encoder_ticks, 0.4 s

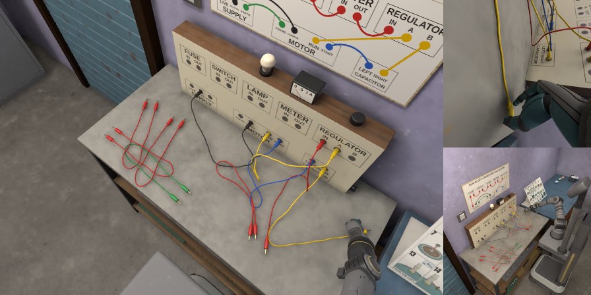R joints 63 65 41 86 56 11 -172, 595 -237 815, 52 -41 -75, 61 79 0, 15, tips 13 20 105, 13 59 105, 5 37 62. Torso joints 543. Base. Camera 143 -58 1739, 40 32 -86, 62 -79 0
2763,2787,2513,3029,2680,2177,92,15,13,20,105,13,59,105,5,37,62,543,0,0,2048

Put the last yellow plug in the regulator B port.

2767,2802,2518,3024,2677,2172,83,10,12,27,105,12,53,105,5,37,62,543,0,0,2048
